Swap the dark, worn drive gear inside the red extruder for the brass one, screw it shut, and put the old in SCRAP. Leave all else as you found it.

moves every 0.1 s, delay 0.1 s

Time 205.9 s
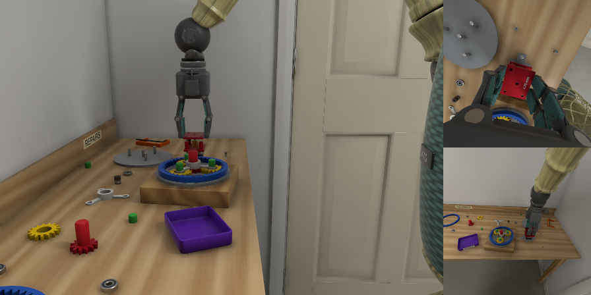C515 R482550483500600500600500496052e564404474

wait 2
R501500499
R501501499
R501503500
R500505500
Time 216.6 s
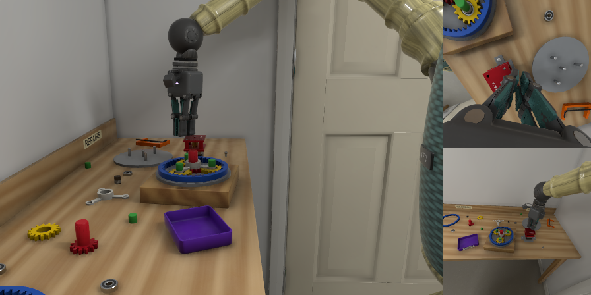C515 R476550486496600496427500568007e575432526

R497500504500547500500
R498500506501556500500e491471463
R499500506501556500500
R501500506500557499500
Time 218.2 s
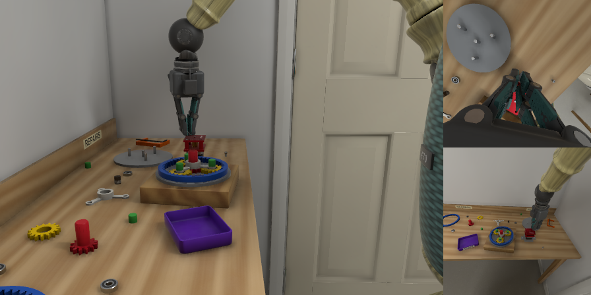C515 R477550492498600505595500530014e563407480

hold
hold
hold
hold
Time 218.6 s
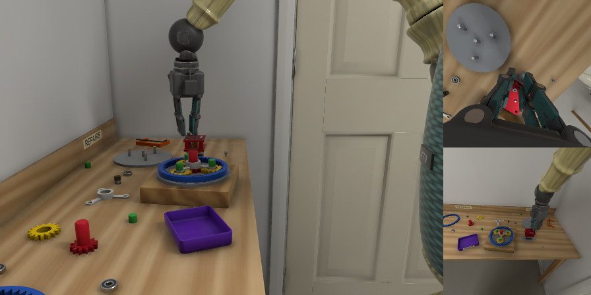C515 R477550492498600505596500530019e563407480

hold
R503493500500499500500
R508487501499496500500
R523489506498489499500
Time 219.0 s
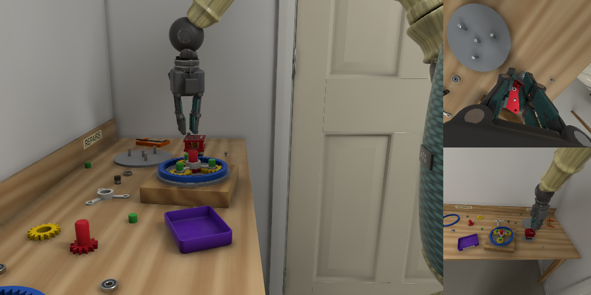C515 R478547492498600505595500532019e566406481

R539497511496481498500
R549500513495476497500e545501547
R550502513495475497500e546504547
R542512510497479497500e531508537
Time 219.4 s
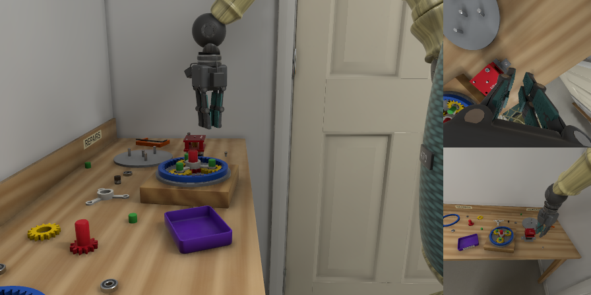C515 R495546497500600499582500557019e579405494

R531523507498484497500
R516530504499491498500
R506529502
R501522500
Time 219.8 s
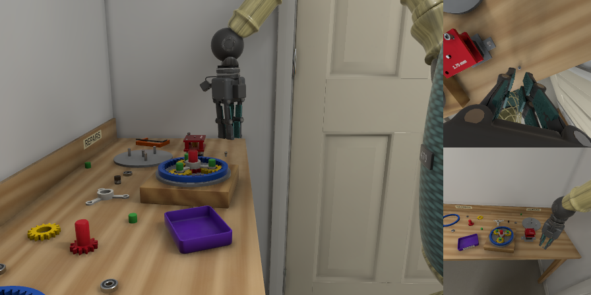C515 R506558500503600496570500572019e584410506

R500514499
R500507499
hold
hold
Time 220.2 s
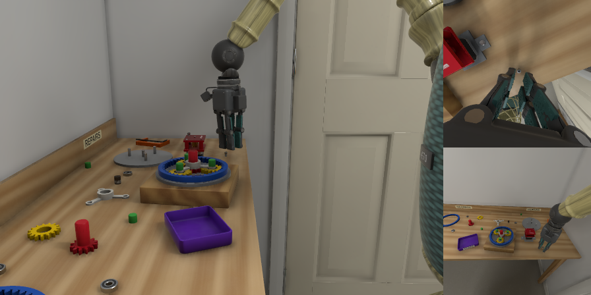C515 R506562500504600497570500572019e581411506

hold
hold
R499506500
R499511500
R499511500
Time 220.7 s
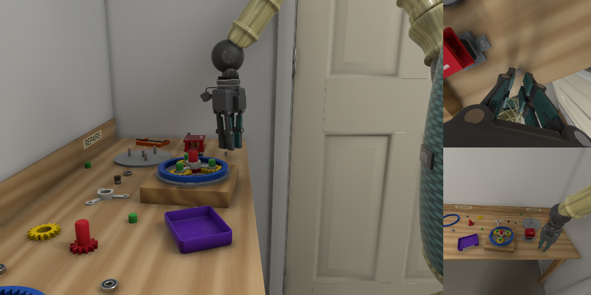C515 R506563500503600497570500572019e580412506

R500508500
R500504499
hold
hold
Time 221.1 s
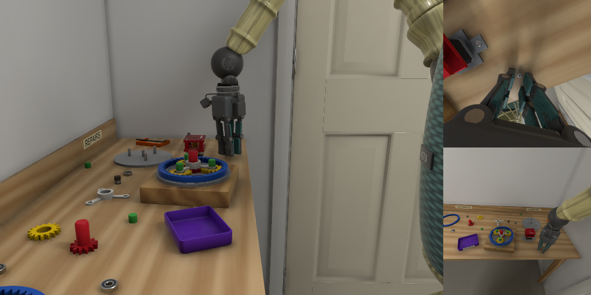C515 R505567500504600497570500572019e577413506

hold
R501500500500500500481
hold
hold
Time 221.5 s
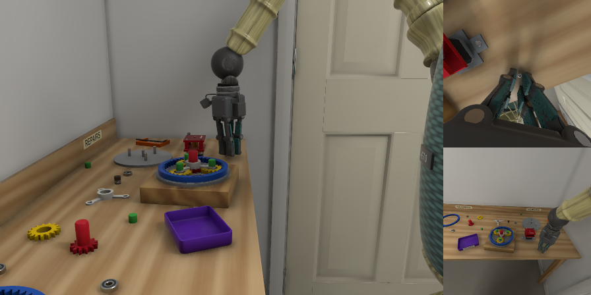C515 R506567500503600497570500572007e577413506

hold
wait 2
R500491500e508499504
R500481500e516495503
R500468500
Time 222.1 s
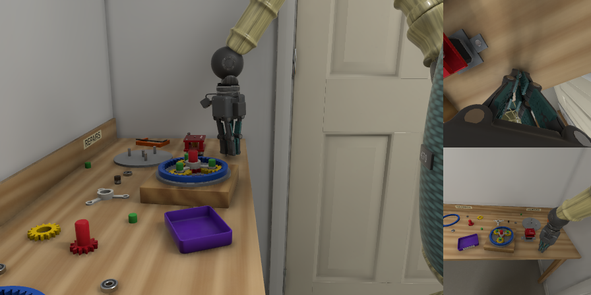C515 R506566500504600497570500572007e578413507

R499461498500498499500
R495462494500488499500
R491469490500476499500
R486482486500463500500e507511520
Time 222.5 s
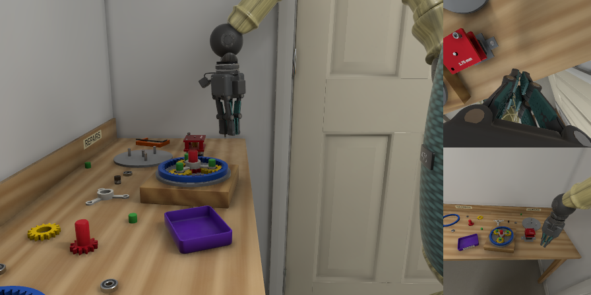C515 R505550499504600497564500576007e588408506

R483493482500453500500
R481500480499449500500
R480501479499449500500e486522521
R481500479500449500500e485522519
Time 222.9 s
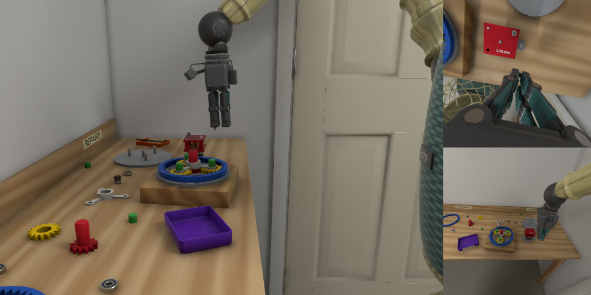C515 R498546492505600500505500600007e588414514

R481500480500450500500e485521517
R482500480500452500500e485520514
R483501482500455500500
R488502487499467501500
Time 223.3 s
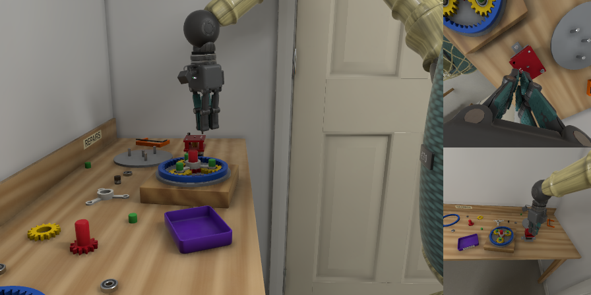C515 R490546483505600504436500577007e581423521

R494503492499482500500
R498503497500492500500
hold
hold
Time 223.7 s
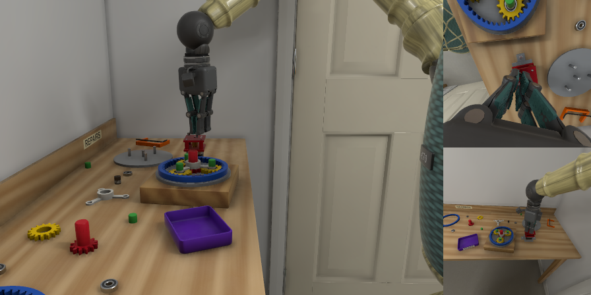C515 R486547480503600505414500552007e577427523

hold
hold
R502500500
R504500500
R505500500
